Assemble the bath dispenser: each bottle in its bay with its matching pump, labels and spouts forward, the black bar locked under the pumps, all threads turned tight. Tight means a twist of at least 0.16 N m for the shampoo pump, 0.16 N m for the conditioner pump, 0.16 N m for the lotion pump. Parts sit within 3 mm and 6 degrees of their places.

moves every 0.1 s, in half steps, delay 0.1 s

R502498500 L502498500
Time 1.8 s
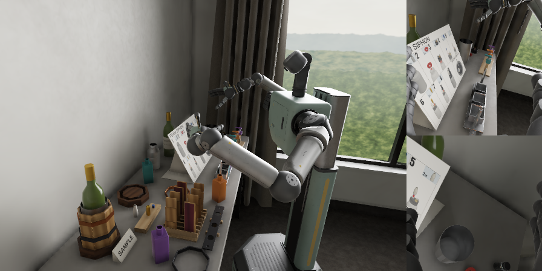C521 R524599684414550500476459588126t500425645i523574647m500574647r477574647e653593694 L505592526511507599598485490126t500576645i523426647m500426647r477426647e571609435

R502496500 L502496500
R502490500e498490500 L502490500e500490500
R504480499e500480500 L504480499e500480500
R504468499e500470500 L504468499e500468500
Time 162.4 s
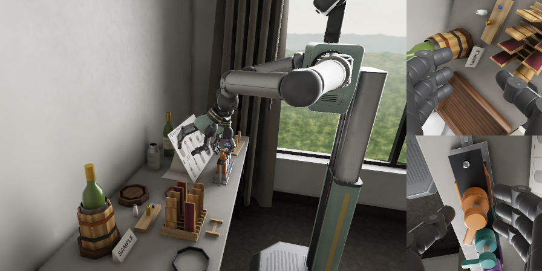C521 R534641575500600500407500537045t500469645i523529646m500531647r477529646e570547634 L489596484438578498577562512048t500534645i523468647m500468647r477468647e565526419

R503462501500448500500e487448499
R501482502500412500500e491460497
R501494502500392500500
R503498501500386500500
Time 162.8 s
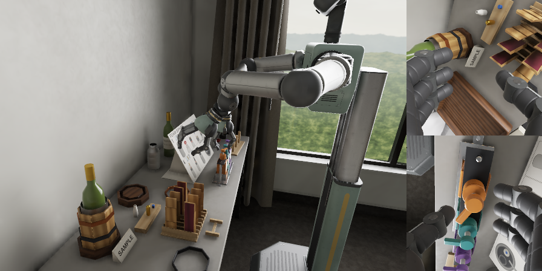C521 R534635575500600499401500490043t500469645i523530646m500530647r477529646e567536635 L489596484438578498577562512048t500534645i523468647m500468647r477468647e565526419

R503498501500386500500
R501498502501386502500e491470487
R503498501501388502500
R501498502501388502500
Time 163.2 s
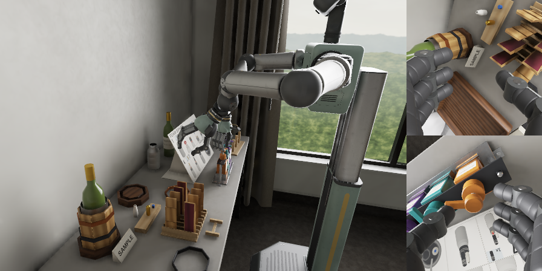C521 R534635575500600500442499419043t500469645i523530646m500530647r477529646e566531633 L489596484438578498577562512048t500534645i523468647m500468647r477468647e565526419

R502498503502386499500
R504498502502386499500
R503498501500386500500
R503498501500386500500
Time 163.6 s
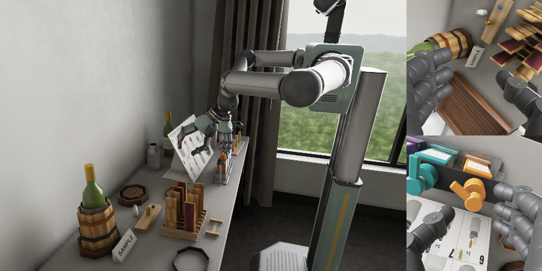C521 R534635575500600500522500402043t500469645i523530646m500530647r477529646e565525631 L489596484438578498577562512048t500534645i523468647m500468647r477468647e565526419

R501498502501384502500
R501498502501388502500e495468477
R503498501500388500500
R503498501500386500500e495466470
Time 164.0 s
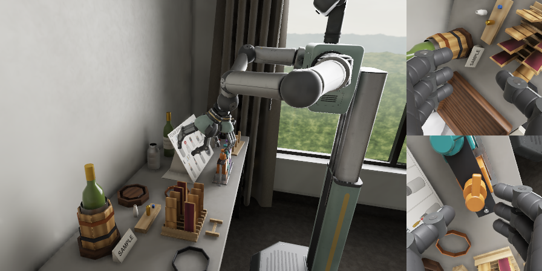C521 R534635575500600500588500452043t500469645i523530646m500530647r477529646e564518627 L489596484438578498577562512048t500534645i523468647m500468647r477468647e565526419

R502498503501384502500e497480485
R501498502501384502500e498494489
R504500502500388500500e498502494
R503498501500388500500e498502494
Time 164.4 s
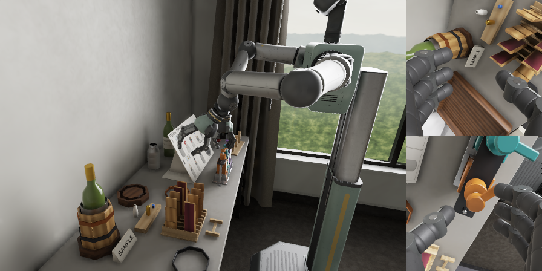C521 R534635575500600500594500534043t500469645i523530646m500530647r477529646e563513624 L489596484438578498577562512048t500534645i523468647m500468647r477468647e565526419

R504498502501384502500e500504500
R503498501501386502500e500500500
R503498501501386502500e498502494
R501498502503388501500e499504498
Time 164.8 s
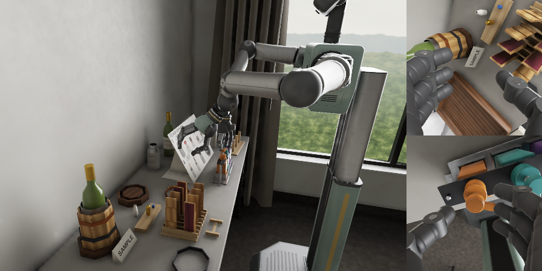C521 R534635575500600499536501593043t500469645i523530646m500530647r477529646e563513624 L489596484438578498577562512048t500534645i523468647m500468647r477468647e565526419

R502500503502386499500e499506498
R503498501500386500500e498502494
R503498501500386500500
R504500502501388502500
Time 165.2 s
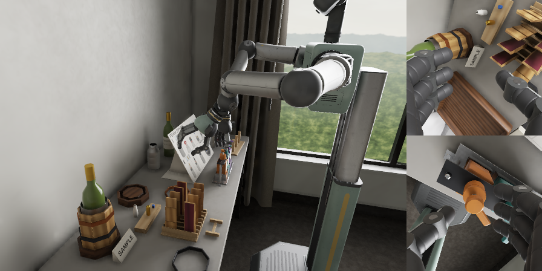C521 R534635575500600499454501589043t500469645i523530646m500530647r477529646e563513624 L489596484438578498577562512048t500534645i523468647m500468647r477468647e565526419

R503508501501410502500
R503522501500438500500
R503540501500468500500
R504554502500488500500i500499500m500498499
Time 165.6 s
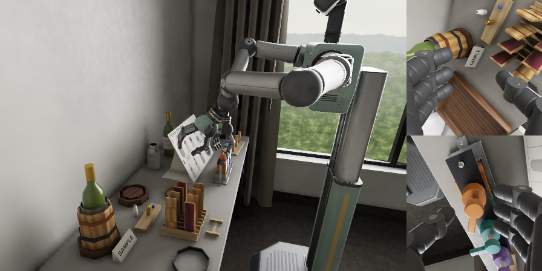C521 R534638575500600500413500549043t500469645i523530646m500530647r477529646e562510619 L489596484438578498577562512048t500534645i523468647m500468647r477468647e565526419

R506546501t500504500i500496500m500495499r500496500
R506526501t500507500i500492500m500492500r500493500
R506508498t500511500i500490500m500490500r500490500
Rt500503500i500499500m500500501r500500501
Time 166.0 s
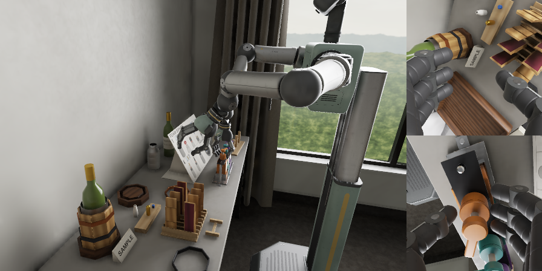C521 R534647575500600500412500547034t500473645i523525646m500525646r477525646e561517617 L489596484438578498577562512048t500534645i523468647m500468647r477468647e565526419

Rt500505499i500498500m500498500r500498500
Rt500510497i500497499m500494498r500497499
R501500502500504500500t500515495i500493498m500490497r500492498
R501500502500538500500
